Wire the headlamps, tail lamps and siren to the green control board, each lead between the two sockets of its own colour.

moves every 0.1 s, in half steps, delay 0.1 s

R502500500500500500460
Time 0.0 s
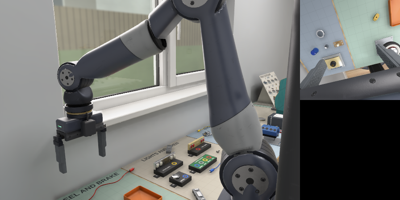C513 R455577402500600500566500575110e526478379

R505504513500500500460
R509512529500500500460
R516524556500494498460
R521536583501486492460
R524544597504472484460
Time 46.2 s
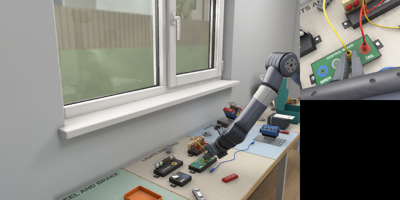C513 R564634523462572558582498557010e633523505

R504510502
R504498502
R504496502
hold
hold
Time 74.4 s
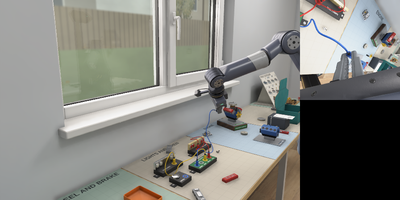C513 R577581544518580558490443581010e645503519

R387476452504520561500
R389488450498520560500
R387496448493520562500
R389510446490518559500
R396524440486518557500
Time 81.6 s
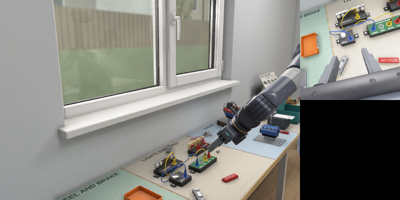C513 R558596466451575545567499574051e649515484

R502498502
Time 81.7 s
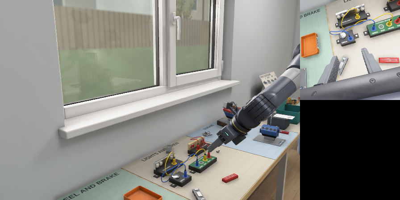C513 R558596466451575545567499574051e649515484

hold
hold
hold
hold
hold
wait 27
done
